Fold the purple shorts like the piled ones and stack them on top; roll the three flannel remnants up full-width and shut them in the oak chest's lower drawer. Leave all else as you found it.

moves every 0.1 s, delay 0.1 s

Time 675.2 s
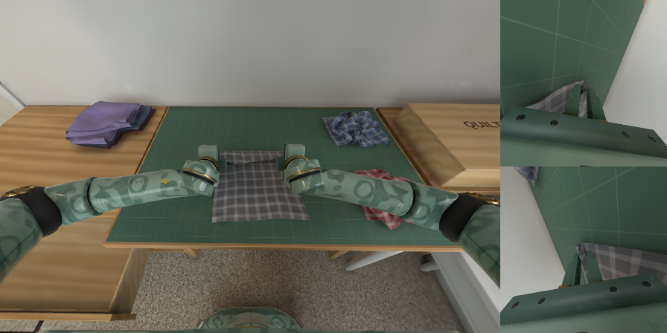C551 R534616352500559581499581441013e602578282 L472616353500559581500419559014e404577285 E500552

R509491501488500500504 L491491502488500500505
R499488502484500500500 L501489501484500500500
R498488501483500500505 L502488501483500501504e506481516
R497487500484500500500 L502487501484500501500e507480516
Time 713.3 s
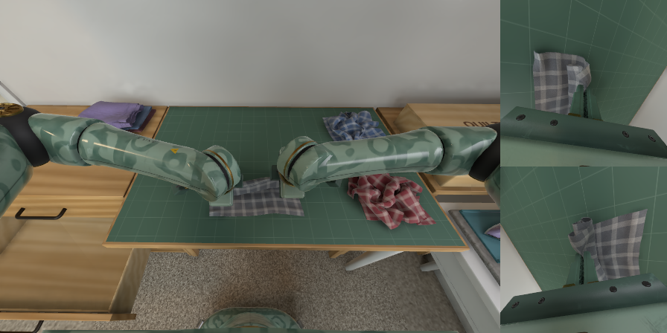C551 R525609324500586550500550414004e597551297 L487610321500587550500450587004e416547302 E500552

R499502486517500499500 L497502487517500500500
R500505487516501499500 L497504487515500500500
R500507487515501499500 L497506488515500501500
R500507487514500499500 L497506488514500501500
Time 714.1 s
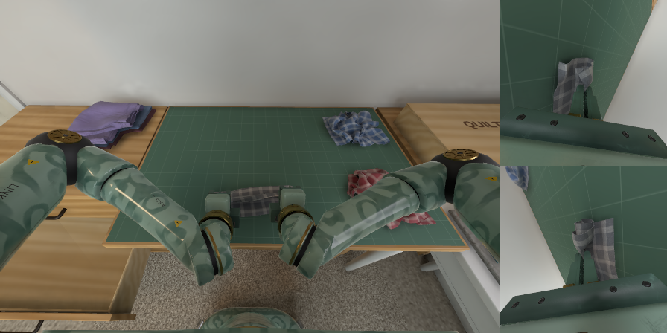C551 R524614314499562579499579438004e591565296 L486614313501561579500421561004e424559302 E500552

R502509496503500499500
L499503499501499501500
hold
R501502500
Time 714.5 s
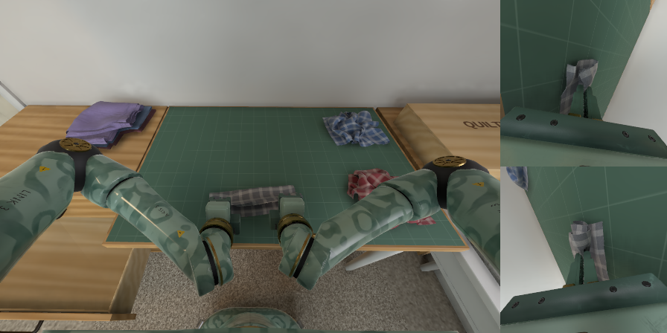C551 R524616313499558581499581442004e590568295 L486616311501559581500419559004e425563301 E500552

hold
hold
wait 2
R501500501500501499506 L498500500500500501507
R501499501500501499516 L498499500500500501517
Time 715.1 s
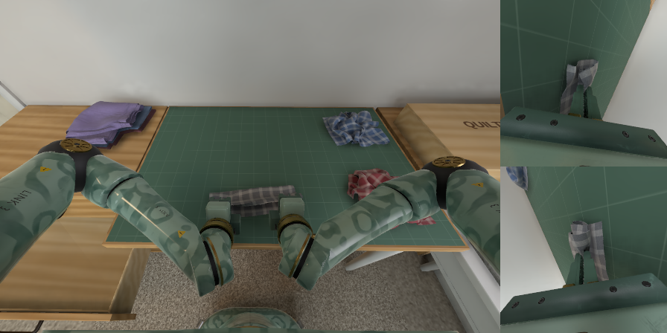C551 R524616313499558581499581442005e590568295 L486616311500559581500419559004e425563301 E500552

R501498500 L499498500
R503499499 L497500499
R513499499 L487500499
R524499499 L475500499e479488498
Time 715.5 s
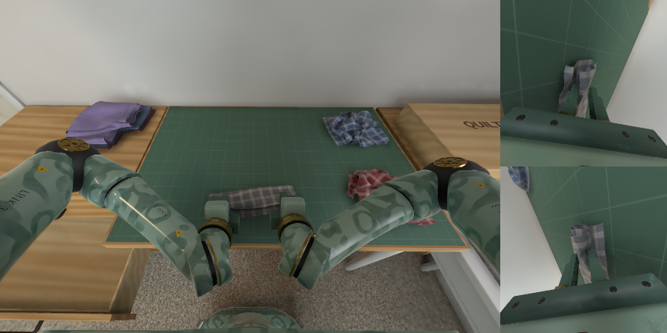C551 R525616313500559581500581441020e591568294 L485615311500559581501419559021e424563301 E500552

R531499499 L469500499e473484497
R532499499 L468500499
R532499499e528480490 L468499499e465493488
R529498499499500500504e526478491 L470498499499499500503e462496483
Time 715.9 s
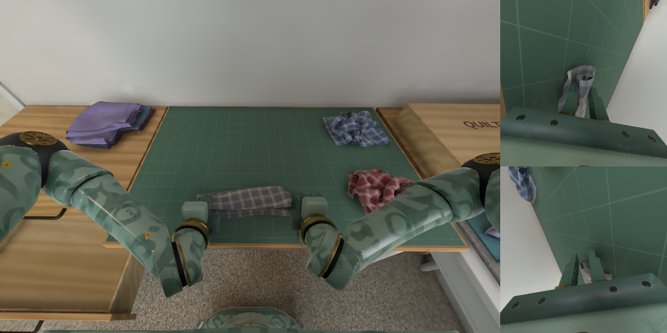C551 R538616312500558581500581442020e601562291 L472615311500559581501419559021e414558299 E500552

R517494500493500500500 L482495500493500500500e473487489
R506490501487500500503 L494490502487500500503e486474498
R499487502484500500500 L501486503485500500500e493467502
R498486502484500500504 L503486502484500500504
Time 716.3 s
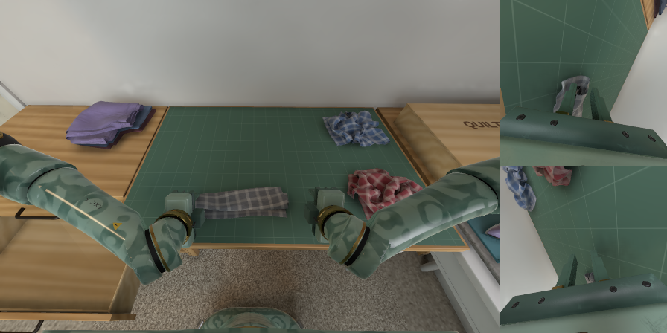C551 R544613313500568573500573432026e610552289 L466612312500568573501427568027e403551295 E500552

R497485501484500500500 L502486501484500500500
R496487502484501500500 L503487502484500500500
R489492505483500500500 L511492505484500500500
R482497508483500500505 L519497509483500500505
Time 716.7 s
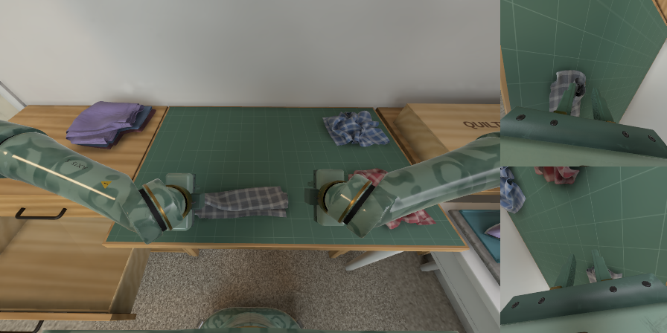C551 R542608314501583556499556417030e611540290 L467607313500583556501444583031e400539295 E500552

R478499510483500500500 L523499511482500500500
R477499510483500501500 L523499511483500500500
R477499510483500501500 L523499510483500500500
R478499509482500500505 L523499509483500500505
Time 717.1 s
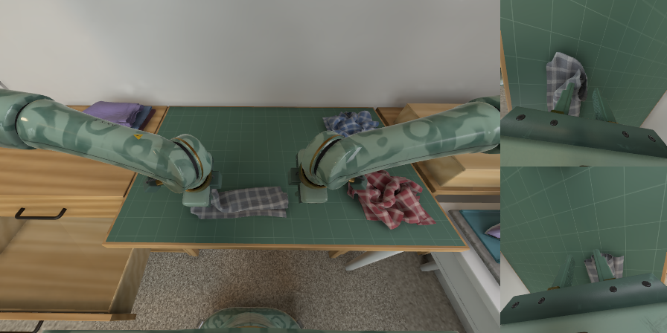C551 R533607318500594534499534406035e604534295 L477607317499594533501467594036e407534299 E500552

R478499509482500500500 L523499510483500500500
R479498509484500501500 L521499509484500500500
R487499505490500501500 L513499505490500499500
R495499501 L505499502
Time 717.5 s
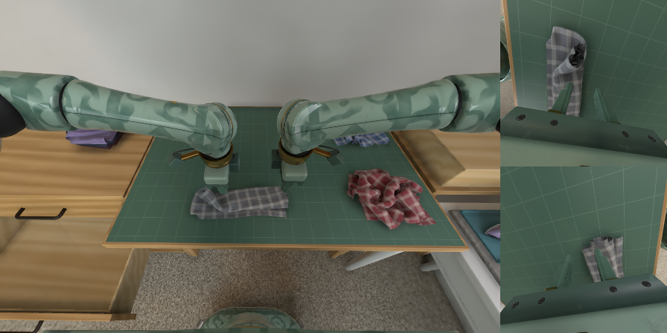C551 R525607322500600510499510400040e594532300 L486607321499600510501490600041e416533303 E500552

hold
hold
L500500499
hold
